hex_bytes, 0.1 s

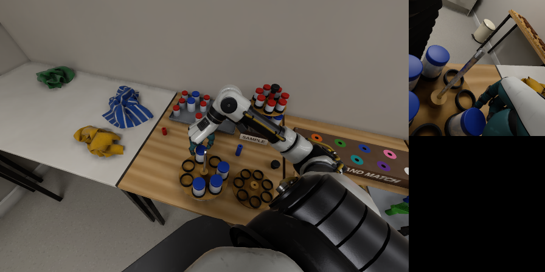R 4 517 353, 0 100 0, -88 0 -48, 30, tips 16 15 124, 15 77 126, 7 43 67, -10 42 58, -22 41 53. Base. Head -37 48. Camera 630, 2 78 63, 100 -3 0

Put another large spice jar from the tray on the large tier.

7E27EE7E680D8268ABAE98008008008008008007F38048198017D981B80F7F382E800800800800800
